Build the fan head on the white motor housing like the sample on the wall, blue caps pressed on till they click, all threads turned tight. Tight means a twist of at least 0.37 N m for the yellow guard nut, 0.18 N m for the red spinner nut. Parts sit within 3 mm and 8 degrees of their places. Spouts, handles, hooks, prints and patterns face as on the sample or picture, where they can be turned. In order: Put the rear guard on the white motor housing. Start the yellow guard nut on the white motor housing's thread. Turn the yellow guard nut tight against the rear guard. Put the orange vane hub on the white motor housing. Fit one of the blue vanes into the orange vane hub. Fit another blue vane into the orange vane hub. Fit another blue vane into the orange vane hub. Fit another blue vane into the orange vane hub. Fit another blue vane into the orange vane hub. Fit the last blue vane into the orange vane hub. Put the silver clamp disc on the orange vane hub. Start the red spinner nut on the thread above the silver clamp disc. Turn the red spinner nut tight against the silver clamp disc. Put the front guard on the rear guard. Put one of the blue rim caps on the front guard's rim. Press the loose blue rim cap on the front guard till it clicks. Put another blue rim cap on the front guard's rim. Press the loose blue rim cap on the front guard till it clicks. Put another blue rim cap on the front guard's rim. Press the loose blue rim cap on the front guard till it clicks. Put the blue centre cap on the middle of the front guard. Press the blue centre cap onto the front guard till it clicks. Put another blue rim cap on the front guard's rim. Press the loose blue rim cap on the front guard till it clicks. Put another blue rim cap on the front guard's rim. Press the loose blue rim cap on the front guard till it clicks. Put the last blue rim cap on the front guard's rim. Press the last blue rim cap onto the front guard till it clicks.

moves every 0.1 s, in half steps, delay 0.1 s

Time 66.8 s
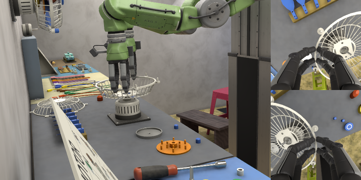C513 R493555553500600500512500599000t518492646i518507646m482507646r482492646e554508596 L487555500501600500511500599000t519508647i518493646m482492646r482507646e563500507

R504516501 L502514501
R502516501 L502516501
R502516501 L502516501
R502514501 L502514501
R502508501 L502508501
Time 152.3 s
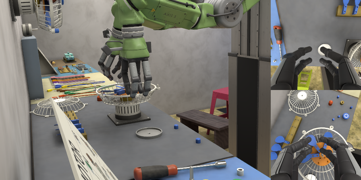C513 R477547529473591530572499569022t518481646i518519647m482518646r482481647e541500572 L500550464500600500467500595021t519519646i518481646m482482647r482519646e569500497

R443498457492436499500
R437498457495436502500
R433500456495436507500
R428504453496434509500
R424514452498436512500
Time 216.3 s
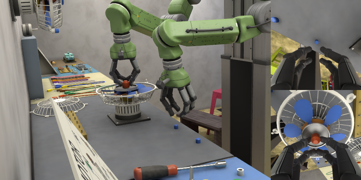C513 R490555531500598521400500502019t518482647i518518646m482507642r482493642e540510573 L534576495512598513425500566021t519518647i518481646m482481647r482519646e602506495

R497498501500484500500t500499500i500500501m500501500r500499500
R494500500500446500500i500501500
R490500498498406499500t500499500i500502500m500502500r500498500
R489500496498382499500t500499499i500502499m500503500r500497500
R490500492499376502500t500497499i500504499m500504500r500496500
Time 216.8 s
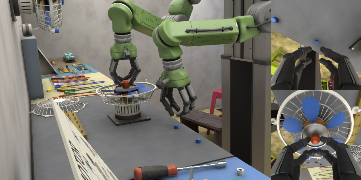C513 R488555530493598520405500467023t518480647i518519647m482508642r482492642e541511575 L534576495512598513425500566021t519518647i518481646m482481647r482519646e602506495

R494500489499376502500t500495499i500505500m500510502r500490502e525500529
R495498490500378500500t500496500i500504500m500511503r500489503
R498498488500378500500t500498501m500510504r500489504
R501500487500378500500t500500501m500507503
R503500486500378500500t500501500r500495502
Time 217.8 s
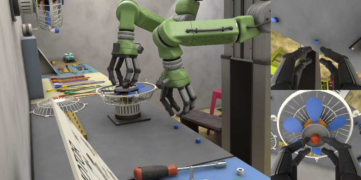C513 R488555523488598484581500441032t518476647i518524646m482524647r482476647e550511585 L534576495512598513425500566021t519518647i518481646m482481647r482519646e602506495

R514500501498376499500
R514498503498376499500
R512498507500378500500
R514498508499376502500
R511500511499376502500
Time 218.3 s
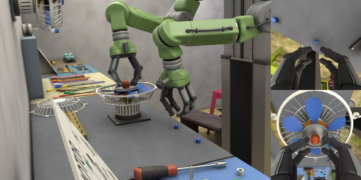C513 R492555523510598481590500544032t518476647i518524646m482524647r482476647e546507582 L534576495512598513425500566021t519518647i518481646m482481647r482519646e602506495

R507500514500376500500
R505498515500378500500
R503498514500376500500
R501500513500376500500
R497498514500376500500
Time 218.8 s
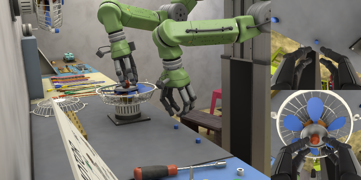C513 R494555527521598499503500600032t518476647i518524646m482524647r482476647e540499577 L534576495512598513425500566021t519518647i518481646m482481647r482519646e602506495

R495498513500376500500
R491498512499376502500
R490500509500378500500
R491500507500386500500
R494498504500426500500
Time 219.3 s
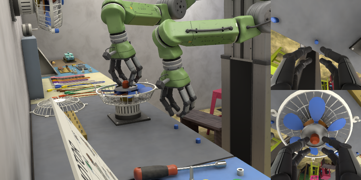C513 R491555530510598519413500549033t518476647i518524646m482524647r482476647e539491574 L534576495512598513425500566021t519518647i518481646m482481647r482519646e602506495

R499498502500470500500
hold
hold
Rt500503500i500498501m500497500r500503500
R502500501500506500500t500505500i500496501m500495500r500505500
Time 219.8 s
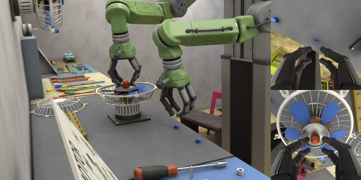C513 R490555531504598521402500518032t518476647i518524646m482524647r482476647e540490574 L534576495512598513425500566021t519518647i518481646m482481647r482519646e602506495

R504500501500512500500t500505500m500495500r500505500
R504500501500524500500t500505500i500494500m500495500r500505500
R507498498499558502500t500501500i500497500m500498500r500502500
R510498495499596502500t500504498i500494498m500494498r500505498
R511500494500618500500t500509496i500488495m500488495r500512495e491512501
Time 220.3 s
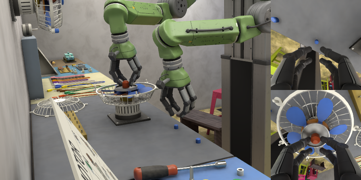C513 R492555530509598519411499546023t518480647i518519647m482518647r482482647e540491574 L534576495512598513425500566021t519518647i518481646m482481647r482519646e602506495

R510500491498622499500t500515494i500481492m500482492r500518492
R506498490500622500500
R505498487500622500500t500515495i500482493m500490496r500510496
R501498487500622500500m500493498r500507498
R496498488499622502500
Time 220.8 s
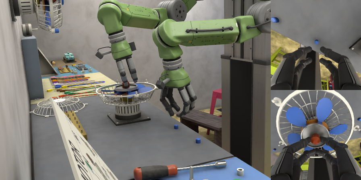C513 R494555527521598501497500600019t518482646i518517646m482506642r482494642e539496576 L534576495512598513425500566021t519518647i518481646m482481647r482519646e602506495

R494498489499624502500m500493497
R491498490500624500500
R490498494500622500500t501513495i500483493m500495497r500506497
R487498495500622500500i500484494m500496498r500504498
R487498499499622502500t501512495i500485494
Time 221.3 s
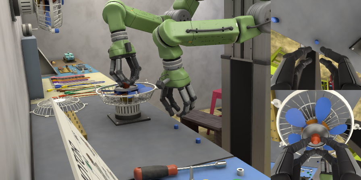C513 R492555523511598482587500549019t518482647i518517646m482506642r482494642e544506581 L534576495512598513425500566021t519518647i518481646m482481647r482519646e602506495

R487498501499622502500t500511496i500486495m500497499r500503499
R488500504500622500500
R486498507500624500500r500503499
R489498511500622500500
R491498512502622501500
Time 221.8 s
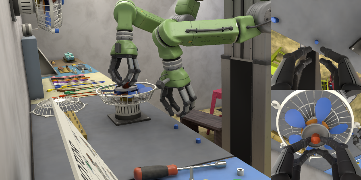C513 R488555523489598482584499446020t518482646i518518647m482506643r482493643e550511585 L534576495512598513425500566021t519518647i518481646m482481647r482519646e602506495

R492500514502622501500t501509497i500487495m500498499r500502499
R496498516500622500500m500499499r500501499
R500498517500622500500
R502500516500622500500t500508497i500487496m500499500
R505500515500622500500
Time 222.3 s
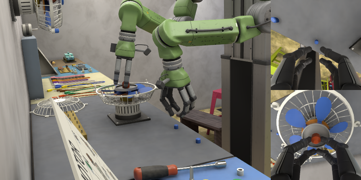C513 R486555527479598501493500400020t519483647i518519647m482507642r482493642e549513583 L534576495512598513425500566021t519518647i518481646m482481647r482519646e602506495

R507498514500622500500i500486495m500498500
R510498513500622500500
R512500509500622500500
R512500507500622500500
R513498505500614500500
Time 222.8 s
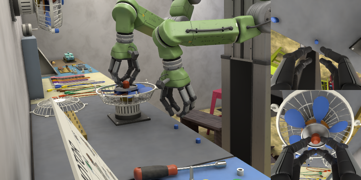C513 R488555530491598519409499460020t518482647i518518646m482507643r482493643e543512576 L534576495512598513425500566021t519518647i518481646m482481647r482519646e602506495

R509498504500574500500t500510496m500497498r500503499
hold
R502498501498504499500
Rt500512495i500485494m500496498r500504498
Ri500484494r500505498
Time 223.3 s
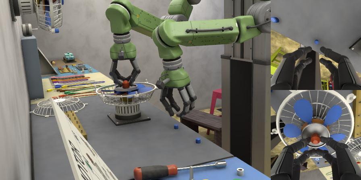C513 R490555531500598521400500502020t518482647i518517646m482506642r482493642e540511574 L534576495512598513425500566021t519518647i518481646m482481647r482519646e602506495

Rt500509497i500488496r500504499
R500498500500496500500t500503499i500496499m500499500r500501500
R497498501500484500500t500499500i500501500m500501500r500499500
R494498500500446500500t500499500i500501500m500502500r500498500
R490500498500406500500t500499500i500502500m500502500r500497500
R489500496500382500500t500498500i500503500m500503500r500497500e524504522
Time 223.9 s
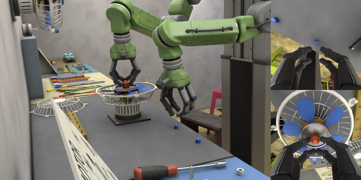C513 R489555531497598521401500486023t518479647i518518647m482507643r482492643e541511574 L534576495512598513425500566021t519518647i518481646m482481647r482519646e602506495

R491500494499378502500t500495500i500506500m500508501r500492501
R493498491499376502500i500504500m500512503r500489503
R495500490500378500500t500498500i500503500m500512503r500489503
R498500488500378500500m500509503r500491503
R501500487500378500500
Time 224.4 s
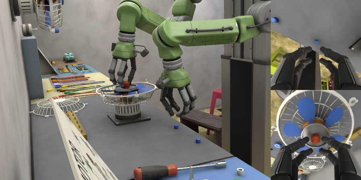C513 R486555528480598507464500407033t518475647i518523647m482518645r482482645e546512580 L534576495512598513425500566021t519518647i518481646m482481647r482519646e602506495

R503498486499378502500m500503501r500497501
R507498488500378500500r500498500
R511500489500376500500
R512500492500376500500m500501500
R513498494500376500500
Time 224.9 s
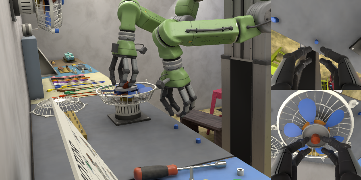C513 R487555524485598486566500425033t518475647i518524647m482523647r482476646e550512585 L534576495512598513425500566021t519518647i518481646m482481647r482519646e602506495

R514500497500378500500
R515500500500376500500
R514500501500376500500
R513498505500376500500e477472482
R513498510500376500500e475466482
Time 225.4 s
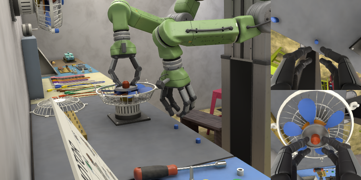C513 R491555523505598480597500523033t518475647i518524647m482524647r482476646e547509583 L534576495512598513425500566021t519518647i518481646m482481647r482519646e602506495

R513498511500376500500
R508500512499376502500
R506500513499378502500
R503498514500378500500
R500498515500376500500
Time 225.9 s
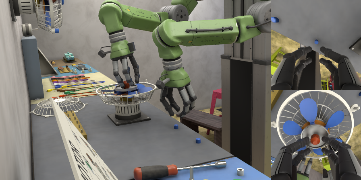C513 R494555526520598495525500597033t518475647i518524647m482524647r482476646e541500578 L534576495512598513425500566021t519518647i518481646m482481647r482519646e602506495

R497498514500376500500
R495500513500376500500
R493498512500376500500
R489498511500376500500
R489498506500386500500
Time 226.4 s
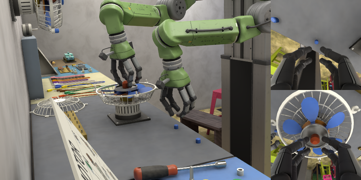C513 R492555530514598516425500566033t518475647i518524647m482524647r482476646e539492574 L534576495512598513425500566021t519518647i518481646m482481647r482519646e602506495

R494500504500426500500
R499500502500470500500
hold
hold
Rt500504500i500497500m500497500r500502500
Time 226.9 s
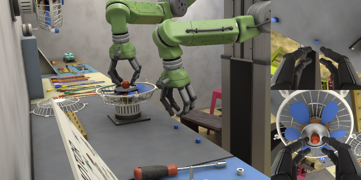C513 R490555531504598521402500518033t518475647i518524647m482524647r482476646e540489574 L534576495512598513425500566021t519518647i518481646m482481647r482519646e602506495

R504500501500504500500t500506500i500495500m500495500r500505500
R504500501500512500500t500506500i500495500m500495500
R506500500500524500500t500506500i500495500m500495500r500504500
R507498498500560500500t500501499i500495500m500495500r500505500
R510498495499596502500t500504498i500495498m500496498r500504499
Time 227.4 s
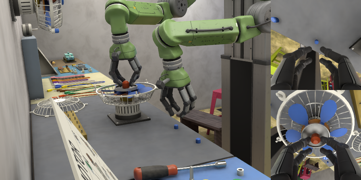C513 R491555531506598520405500530022t518481647i518519647m482519647r482481646e540490574 L534576495512598513425500566021t519518647i518481646m482481647r482519646e602506495

R509500493500618500500t500509496i500488495m500490496r500510496
R510500491498622499500t500515494i500482492m500484493r500516493
R506498490500622500500t500515494i500481492m500485493r500515493
R504498489500622500500t500516494m500489496r500510496
R501498487500622500500m500494498
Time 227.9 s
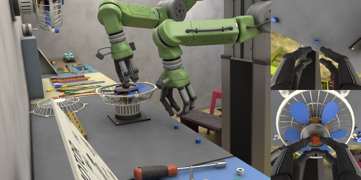C513 R494555528521598505477500597019t518481646i518517646m482506641r482494641e539496575 L534576495512598513425500566021t519518647i518481646m482481647r482519646e602506495

R498498488499622502500
R495498490499622502500
R493498491500622500500
R490498492500624500500e526522521
R489498496500622500500e528520522 Le500498500
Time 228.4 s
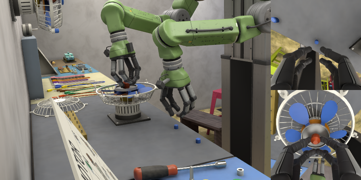C513 R493555524515598484574500567019t518482646i518517646m482506642r482494642e543505580 L534576495512598513425500566021t519518647i518481646m482481647r482519646e602506495

R487498499500622500500
R487498501500622500500
R488498504502622501500
R489498506502622501500t501514495r500505498
R489498511500624500500
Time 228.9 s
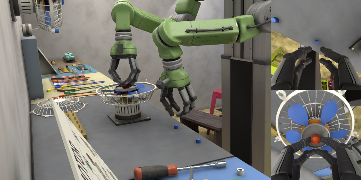C513 R489555523493598480594499466019t518482646i518517646m482506642r482494642e549510584 L534576495512598513425500566021t519518647i518481646m482481647r482519646e602505495

R490498513499624502500
R492498514502622501500t500513495i499482493m500496498
R497498514502622501500t500512496i499483494r500504499
R500498515500622500500t500511496i499484494m500497499r500503499
R502498516500622500500t500510496i499485494m500498499r500502499
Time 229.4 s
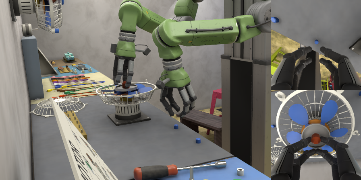C513 R486555526479598497514500401019t518483647i518518646m482506642r482493642e549513584 L534576495512598513425500566021t519518647i518481646m482481647r482519646e602505495

R505498515500622500500i499486495m500499500r500501500
R507498514500622500500t500508497i499487495m500501500r500499500
R510498513500622500500i499487495
R511498511500620500500i499488496
R512498507500620500500i499487495m500499500r500501500
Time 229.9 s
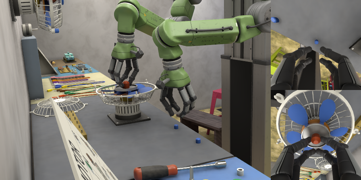C513 R488555530487598517419500441020t518483647i518518646m482507643r482492643e544513578 L534576495512598513425500566021t519518647i518481646m482481647r482519646e602505495

R513498505500614500500t500510496i499485494m500498499r500502499
R509498504500574500500i499485494m500497499r500503499
R504498501500530500500t500511496i499485495
Ri499485495m500497499r500503499
Rt500512496i499485495r500503499
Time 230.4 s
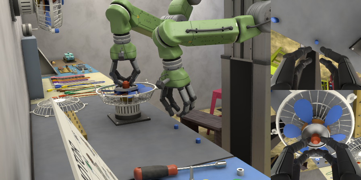C513 R490555531500598522400500502020t518482647i518517646m482506642r482493642e540511574 L534576495512598513425500566021t519518647i518481646m482481647r482519646e602505495

Rt500509497i499488496m500498499r500502499
R499498502498496499500t500503499i500496499m500499500r500501500
R499498502498484499500t500499500i500501500m500501500r500499500
R496498500500446500500t500499500m500502500r500498500
R490500498499404502500t500498500i500502500m500502500r500498500
R489500496500382500500i500502499m500503500r500497500e523504524
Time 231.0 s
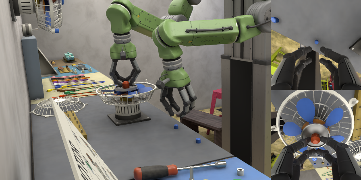C513 R489555531497598521401500486023t518480647i518519647m482507643r482492643e541511574 L534576495512598513425500566021t519518647i518481646m482481647r482519646e602505495

R490500494500378500500t500495499i500506499m500509501r500492501
R493498491500378500500i500505500m500512503r500489503
R495500490499376502500t500498499i500503500m500512503r500489503
R496498488499376502500i500501501m500509503r500492503
R501500487500378500500t500501500r500495501
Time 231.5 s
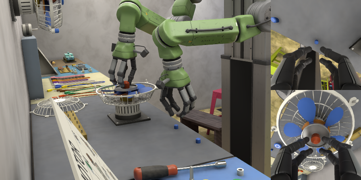C513 R486555528480598507464500407033t518475646i518524646m482518645r482482645e547512581 L534576495512598513425500566021t519518647i518481646m482481647r482519646e602505495

R503500486500378500500m500503501r500497501
R507500488500378500500
R511498489500378500500
R512498492500378500500r500499500
R513498494500376500500
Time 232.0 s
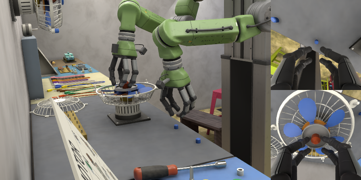C513 R487555524485598486566500425032t518476646i518524647m482523647r482477647e550512585 L534576495512598513425500566021t519518647i518481646m482481647r482519646e602505495

R514500497500376500500
R515500500500376500500
R516500502500378500500
R515500506500378500500
R514498508500376500500
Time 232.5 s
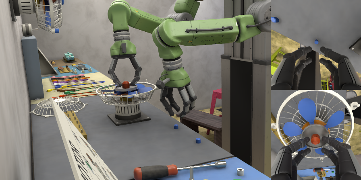C513 R491555523505598480597500523032t518476646i518524647m482524647r482476646e547509583 L534576495512598513425500566021t519518647i518481646m482481647r482519646e602505495

R511498511498376499500
R508498512497376501500e476460480
R505500515499376502500
R505500515499376502500
R500498515500376500500
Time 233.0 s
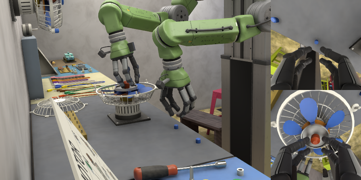C513 R494555526520598495525500597032t518476646i518524647m482524647r482476646e541500578 L534576495512598513425500566021t519518647i518481646m482481647r482519646e602505495

R499498514500376500500
R495498513500376500500
R493500512499376502500
R489498511499378502500
R490500509500386500500
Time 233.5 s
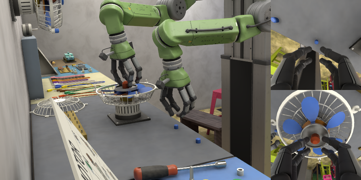C513 R492555530514598515425500566032t518476646i518524647m482524647r482476646e539492574 L534576495512598513425500566021t519518647i518481646m482481647r482519646e602505495

R492498503500424500500
hold
hold
hold
R502500501500502500500t500505500i500494500m500494500r500505500
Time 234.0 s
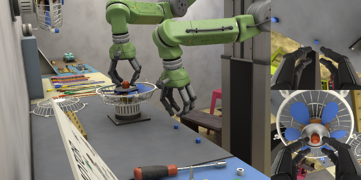C513 R490555531504598520402500517032t518476646i518524647m482524647r482476646e540490574 L534576495512598513425500566021t519518647i518481646m482481647r482519646e602505495

R504500501500504500500t500511500i500488500m500489500r500511500
R504500501500512500500t500509500i500491500m500492500r500509500
R504500501500524500500t500507497i500488495m500489496r500511496
R506500500500558500500t500519490i500471484m500475486r500525486
R510500497500592500500t500530482i500458471m500462473r500537474
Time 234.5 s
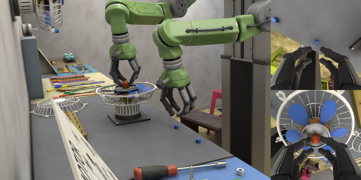C513 R491555531506598520405500530020t518481647i518518647m482512645r482488645e540490574 L534576495512598513425500566021t519518647i518481646m482481647r482519646e602505495

R511498494500612500500t500531481i500457470r500532477
R510498491500616500500t501534481i500455470m500469478r500531479
R506496490499616502500m500469479
R504496489499618502500
R500496489499616502500t500533481
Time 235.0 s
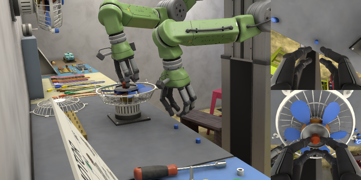C513 R494556528520598506472500596018t519483645i518516645m482505641r482495641e539495575 L534576495512598513425500566021t519518647i518481646m482481647r482519646e602505495

R498496488500618500500
R495496490500618500500
R493496491500618500500
R490496494501616503500
R489496496501616503500
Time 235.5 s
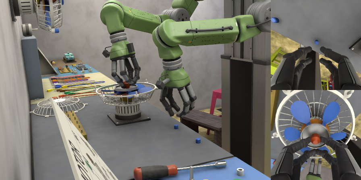C513 R493556524516598486568500574018t518483645i518516646m482504641r482495641e543504580 L533576495512598513425500566021t519518647i518481646m482481647r482519646e602505495

R488496497499616502500
R487496501499618502500
R488496504500618500500
R487496506502616501500
R487496510502618501500
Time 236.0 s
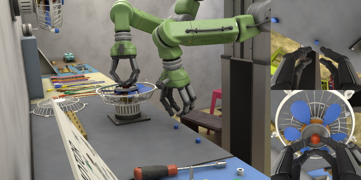C513 R489556522497598479598499480018t518483645i518516646m482504641r482495641e549511584 L533576495512598513425500566021t519518647i518481646m482481647r482519646e602505495

R491496512501618503500
R492496514499616502500e504500501
R496496516500616500500
R498496516500616500500
R500496517502616501500
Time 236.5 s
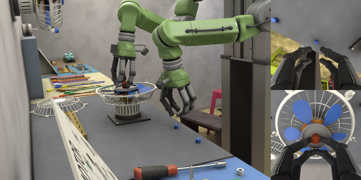C513 R486556525481598493533499406018t518483645i518517646m482504641r482495641e550512585 L533576495512598513425500566021t519518647i518481646m482481647r482519646e602505495

R504496517502616501500
R507496516502616501500
R507496514500606500500
R509496510500592500500
R508496507500574500500
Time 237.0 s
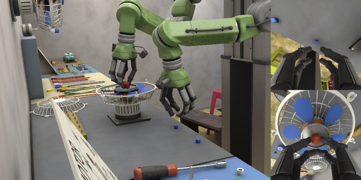C513 R486556529483598512440499420018t518483645i518517646m482504641r482495641e546513580 L533576495512598513425500566021t519518647i518481646m482481647r482519646e602505495

R507496505500562500500
R507496505501556498500
R507496505501556498500
R507496503500556500500i500454468
R507496503500556500500
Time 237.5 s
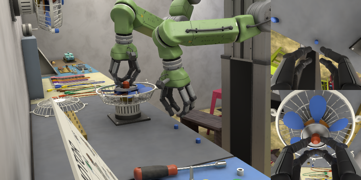C513 R488556531492598520407500463018t518483645i518517646m482504641r482495641e542512576 L534576495512598513425500566021t519518647i518481646m482481647r482519646e602505495

R507496503500556500500
R506496502500552500500
R504498501498532499500
R502496501498514499500
hold
